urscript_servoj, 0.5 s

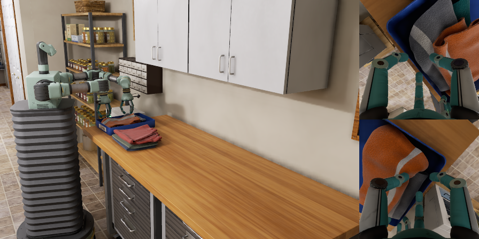R joints 91 -15 -98 81 -125 109 129, 406 158 88, 5 -13 -99, -36 92 -14, 50, tips 0 -33 147, 29 17 146, -29 17 146. L joints 91 42 -99 82 -109 87 -55, 584 249 84, 6 -16 -99, 36 -92 17, 52, tips 0 34 147, 29 -17 146, -29 -17 146. Torso joints 480. Base. Camera 420 -2354 765, 21 94 -28, 98 -21 1
servoj([1.5963, -0.2650, -1.7033, 1.4075, -2.1815, 1.9053, 2.2595]) # right
rq_move(165) # right
set_thumb([0.000, -0.033, 0.147]) # right
set_index([0.029, 0.017, 0.146]) # right
set_middle([-0.029, 0.017, 0.146]) # right
servoj([1.5893, 0.7268, -1.7199, 1.4262, -1.9026, 1.5265, -0.9675]) # left
rq_move(162) # left
set_thumb([0.000, 0.034, 0.147]) # left
set_index([0.029, -0.017, 0.146]) # left
set_middle([-0.029, -0.017, 0.146]) # left
set_torso([0.480])
set_base([0.000, 0.000, 0.0000])

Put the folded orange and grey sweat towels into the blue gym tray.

servoj([1.6408, -0.2645, -1.6797, 1.4099, -2.1554, 1.9328, 2.2435]) # right
set_middle([-0.028, 0.017, 0.147]) # right
servoj([1.6322, 0.7380, -1.7221, 1.4273, -1.8902, 1.5685, -0.9964]) # left
rq_move(163) # left
set_thumb([0.000, 0.033, 0.147]) # left
set_index([0.030, -0.017, 0.146]) # left
set_base([0.000, 0.000, -0.0001])
